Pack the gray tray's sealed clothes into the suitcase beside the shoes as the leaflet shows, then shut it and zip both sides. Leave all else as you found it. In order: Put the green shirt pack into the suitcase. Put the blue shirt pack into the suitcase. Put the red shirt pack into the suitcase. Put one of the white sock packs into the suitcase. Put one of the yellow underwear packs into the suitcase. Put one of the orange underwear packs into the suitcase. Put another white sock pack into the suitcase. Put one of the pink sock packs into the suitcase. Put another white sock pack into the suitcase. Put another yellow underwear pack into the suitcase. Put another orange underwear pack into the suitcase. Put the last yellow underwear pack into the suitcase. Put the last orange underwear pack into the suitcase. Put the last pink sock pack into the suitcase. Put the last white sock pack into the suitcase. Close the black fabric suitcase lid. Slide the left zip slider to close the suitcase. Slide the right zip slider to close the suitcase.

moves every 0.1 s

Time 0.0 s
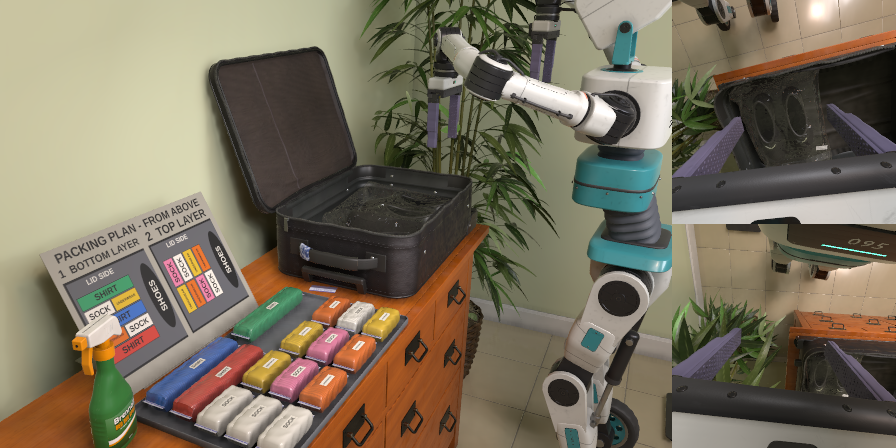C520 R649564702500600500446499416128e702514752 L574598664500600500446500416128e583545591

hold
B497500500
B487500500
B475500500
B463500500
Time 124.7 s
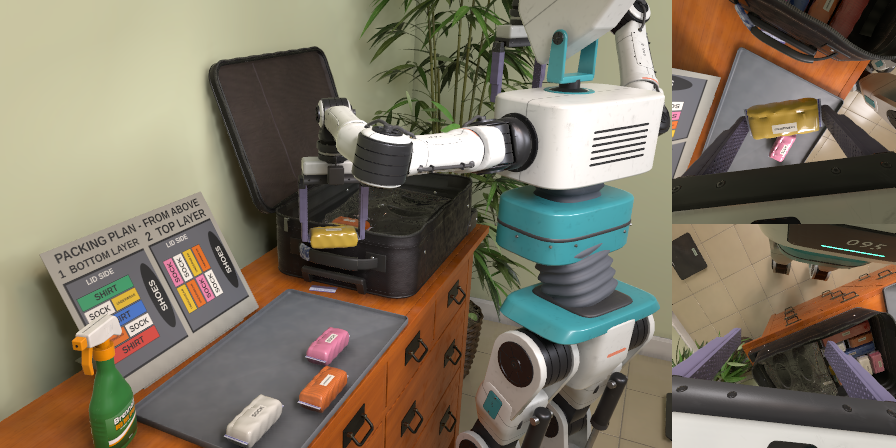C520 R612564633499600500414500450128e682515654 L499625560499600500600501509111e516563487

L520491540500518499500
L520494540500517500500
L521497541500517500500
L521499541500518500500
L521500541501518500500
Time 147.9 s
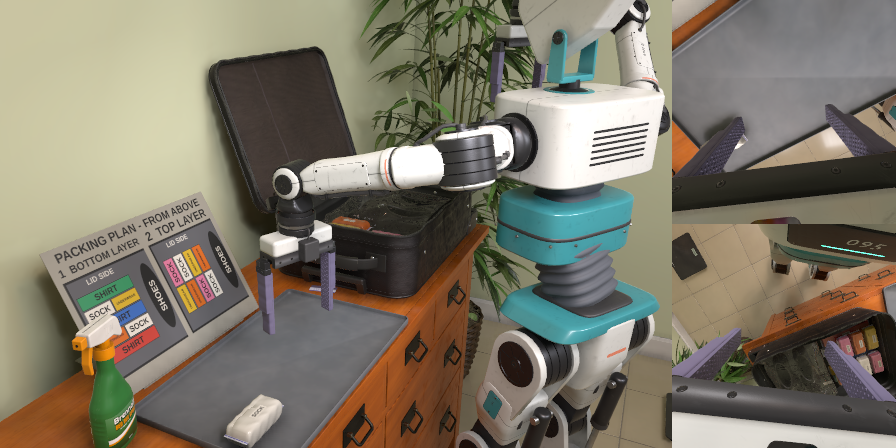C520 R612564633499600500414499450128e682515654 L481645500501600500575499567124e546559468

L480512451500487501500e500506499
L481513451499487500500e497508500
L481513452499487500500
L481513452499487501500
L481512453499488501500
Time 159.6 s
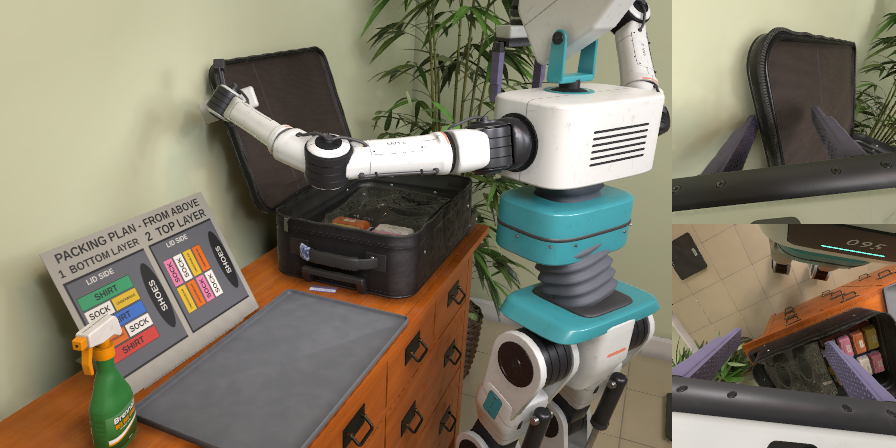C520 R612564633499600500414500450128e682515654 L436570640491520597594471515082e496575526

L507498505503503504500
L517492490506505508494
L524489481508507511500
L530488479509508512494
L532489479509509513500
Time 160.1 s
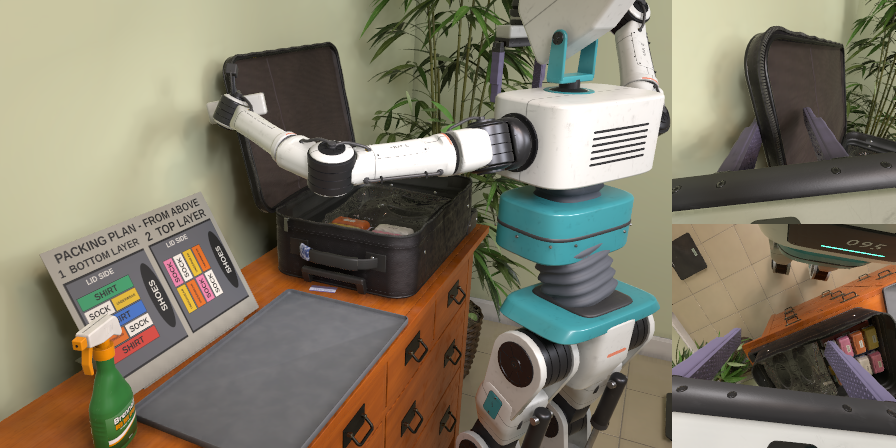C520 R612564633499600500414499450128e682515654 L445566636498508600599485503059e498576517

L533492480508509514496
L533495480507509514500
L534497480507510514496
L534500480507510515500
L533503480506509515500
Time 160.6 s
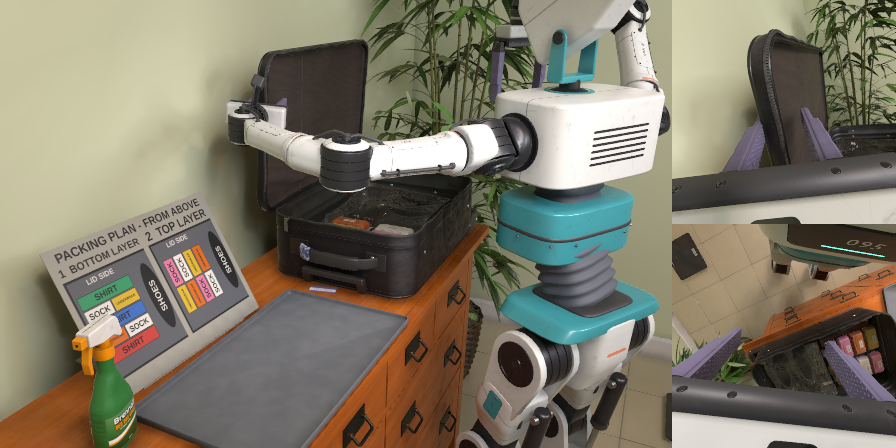C520 R612564633499600500414499450128e682515654 L462563626513497599599509488051e504569503

L533505480506509515500
L533507480505510515495
L534511480505510515500e508496488
L536515479504510515500e509496488
L537518479503510516500
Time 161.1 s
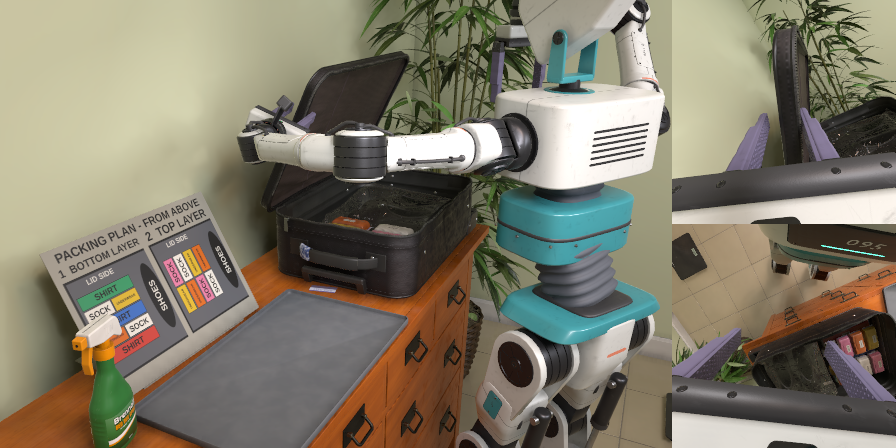C520 R612564633499600500414499450128e682515654 L482569614533493594587541473046e510564494

L536522479502511516500
L534525479501510516500
L533528480500509516500
L532532483499509517500
L531534486499508517505
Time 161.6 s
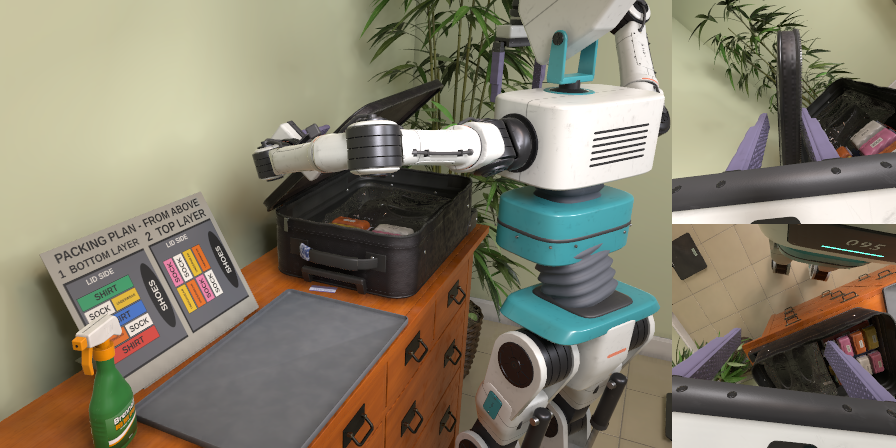C520 R612564633499600500414499450128e682515654 L501583603549503587565565461046e515560489

L528538487499506517500
L526540488499505517508
L520536491500503515500
L515530494501502512500
L513527495501501510500e504508494
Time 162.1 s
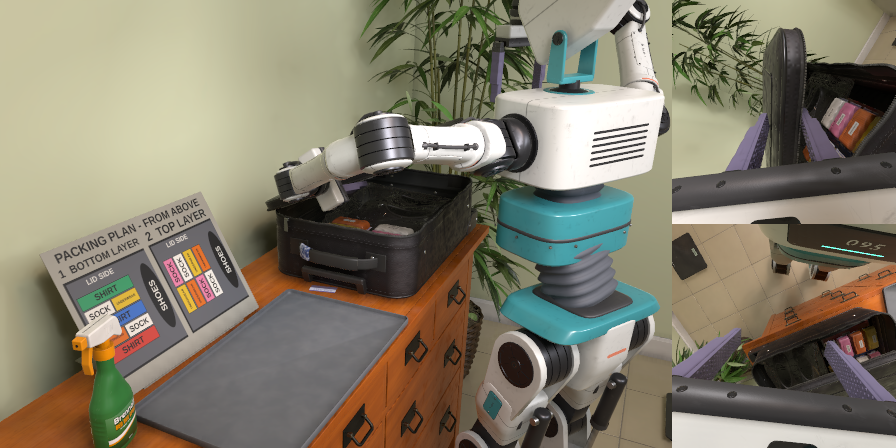C520 R612564633500600500414500450128e682515654 L514603597551517584541581458047e518557486

L511528495501501509510e507523488
L510529496501501510500e508532488
L509530496501501510500e510534487
Re500500499 L508527497501500509500e511532490
L506522498501500507500e511527492
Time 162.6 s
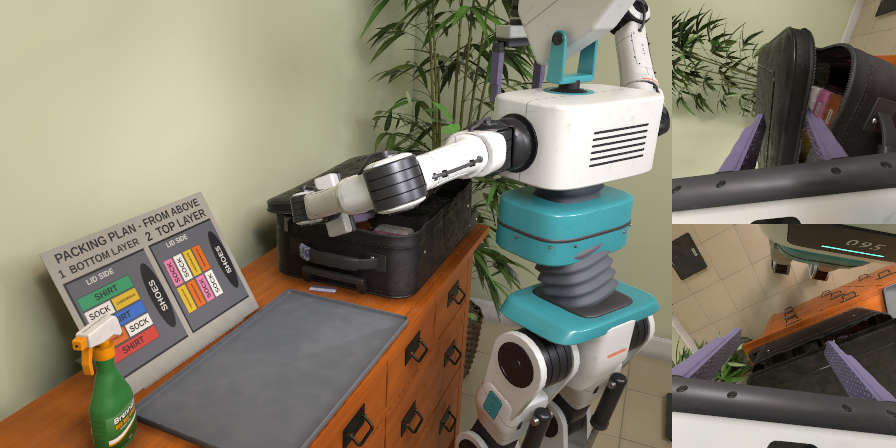C520 R612564633500600500414499450128e682515653 L518619595548524585525589461057e523573480

L504513499500500504500e506518497
L502504500
hold
hold
L498496493
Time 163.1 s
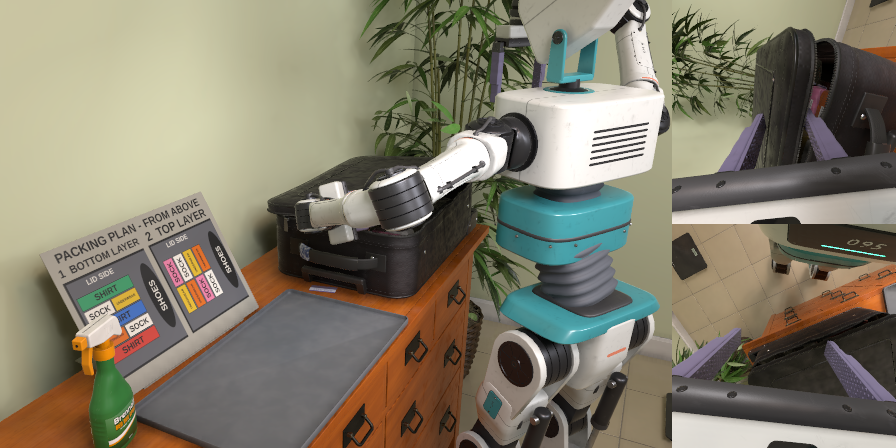C520 R612564633500600500414500450128e682515654 L519623595547526585521590461057e525578479

L494494486e510504493
L489493480e514508491
L487493479499499500500
L484495484496497499500
L481497490492495497500
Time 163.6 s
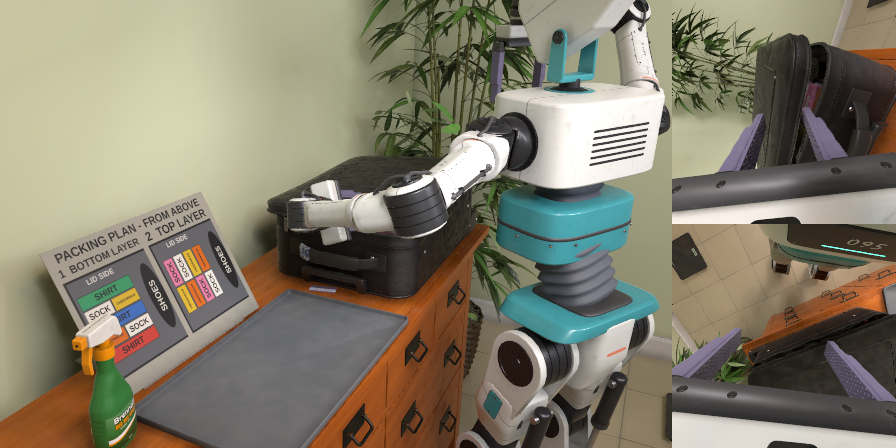C520 R612564633499600500414499450128e682515654 L515620587546527585522589460057e530579475

L481501496489493497500
L481503500487491497497
L481503501486490496500
L480503501485490496500
L480504502485490497500
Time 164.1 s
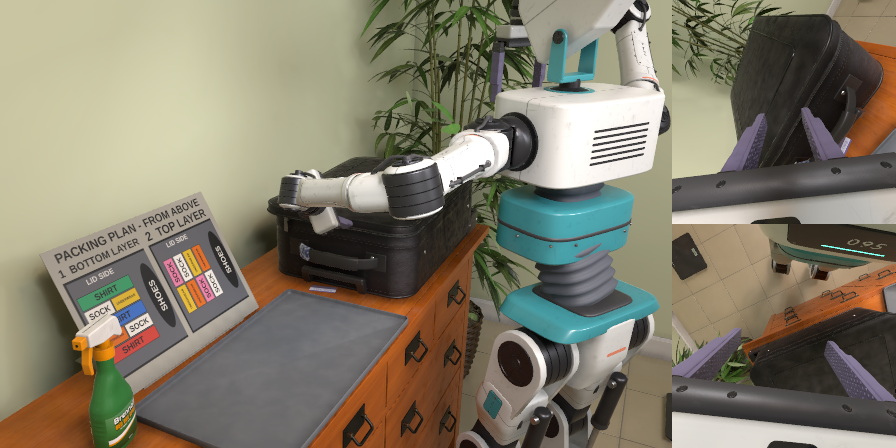C520 R612564633499600500414500450128e682515654 L503621586534546582536574444054e528572476

L481504502486489497500
L481504502486489496500
L481505502486490496496
L481506502485490497500
L481506502485489497500
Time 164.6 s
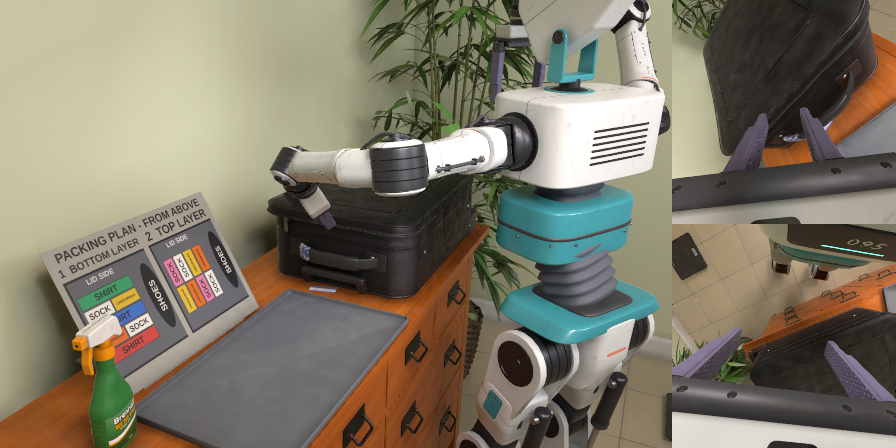C520 R612564633499600500414500450128e682515654 L492623587522566572552554434050e523564480

L483505502486489496500
L483506502486490496497
L483507503485490496500
L484508504485490496500
L484508504485490497500
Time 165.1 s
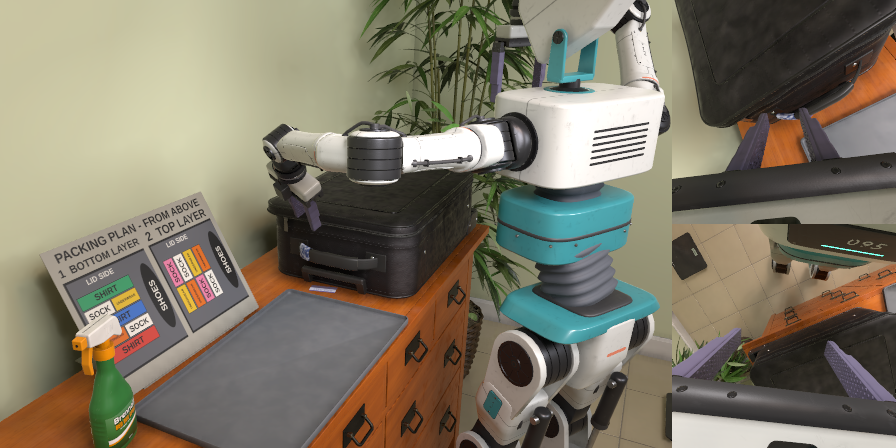C520 R612564633499600500414500450128e682515654 L483627589516582554568531434047e513563489

L484507503485489497497
L485508504486489497500
L485508505486490497500
L486508505485490497500
L486509504485490497496
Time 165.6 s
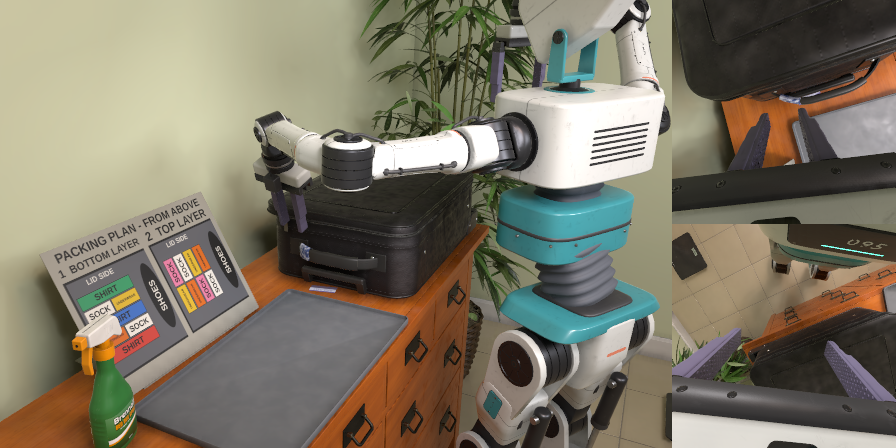C520 R612564633499600500414500450128e682515654 L475631591513594532582508443044e503570504

L487508504486490497500
L488507504487491497500
L493504503492494498500
hold
L500500500500500501500
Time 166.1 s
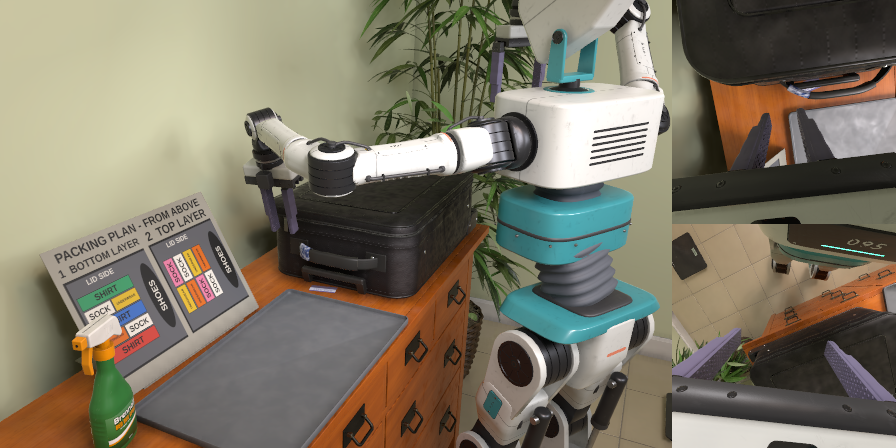C520 R612564634499600500414499450128e682515654 L470634593514598516589495454040e498576517

L500500500
L499501501500500500497
L497503507500500500497
L496506515
L494509521
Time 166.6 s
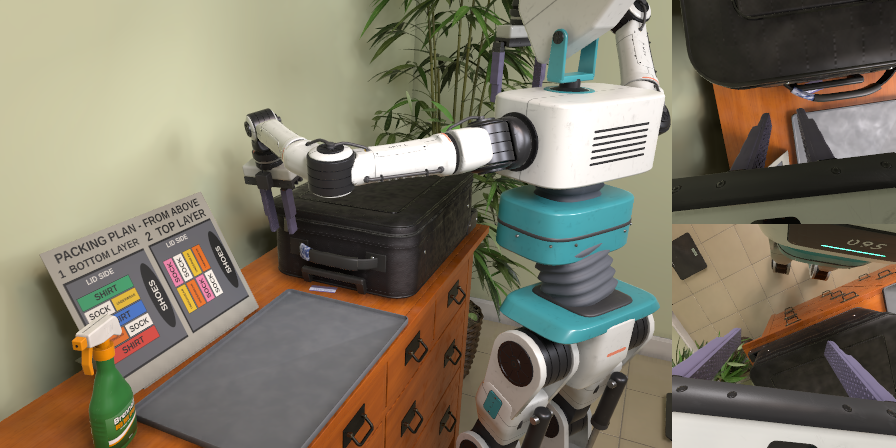C520 R612564633499600500414499450128e682515654 L469636596514598516588495454040e497577520

L494511523
L497510522500500501495
L500509520500500501493
L502507515
L504504510
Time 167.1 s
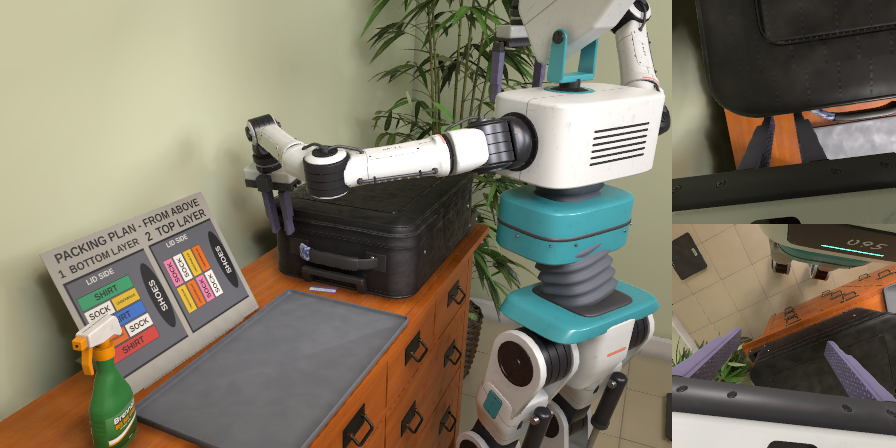C520 R612564633499600500414499450128e682515654 L468641607514598516588495453030e496581531

L503502505
hold
hold
L500500500500500500470
hold
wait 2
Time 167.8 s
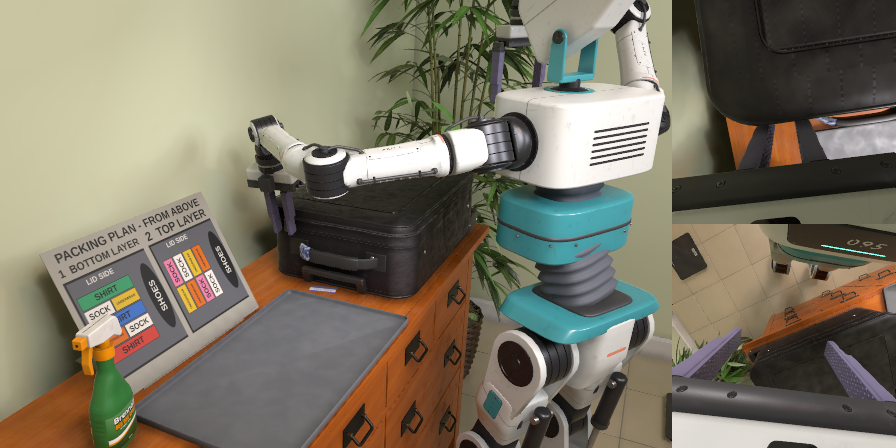C520 R612564633499600500414499450128e682515654 L469641608513598516588496454024e496582531

hold
hold
L501500499500500499500
L505500497
L511500494
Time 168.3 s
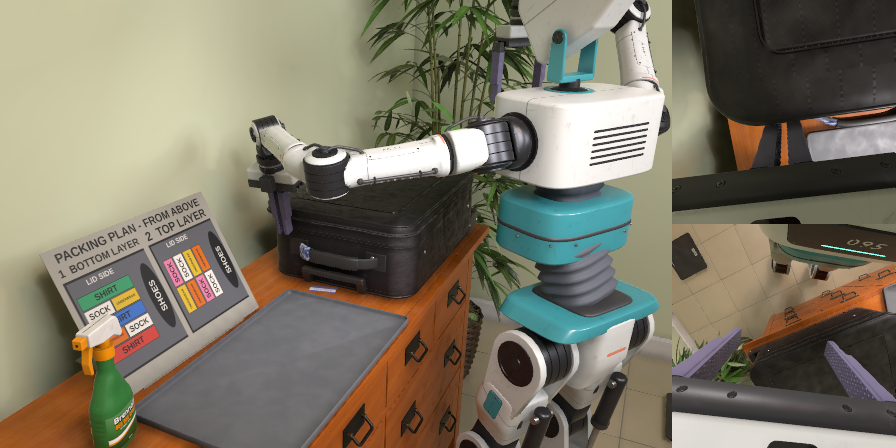C520 R612564633499600500414499450128e682515654 L469641608512598517589497454009e496581530

L519500489
L525500486
L531500483
L536500481
L537500480
